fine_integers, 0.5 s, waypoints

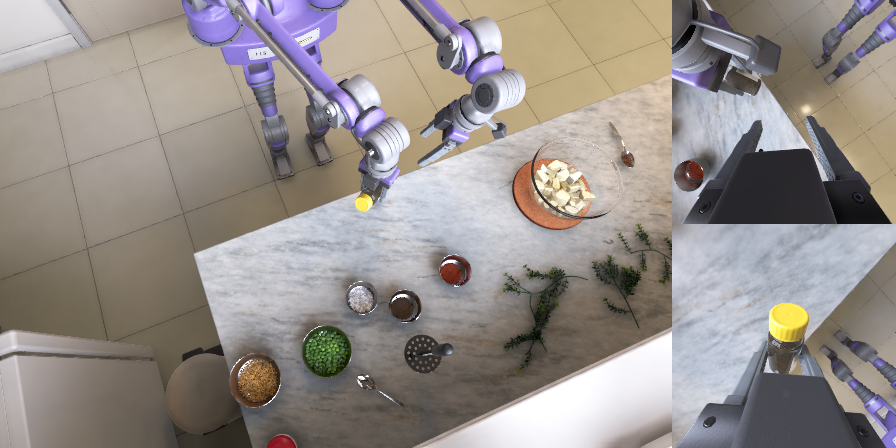R 648 28 56, 1 -2 -100, -83 -55 0, 42. L 621 159 148, -18 -32 -93, -87 50 0, 65. Camera 994 -209 1008, -30 12 -95, 37 93 0
64786,2819,5597,27558,-14802,340,4188,62148,15919,14785,14031,-24304,2645,6466

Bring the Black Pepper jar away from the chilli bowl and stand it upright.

64479,2520,5847,28293,-10445,4135,3220,61681,16580,15759,11751,-26925,1281,6466
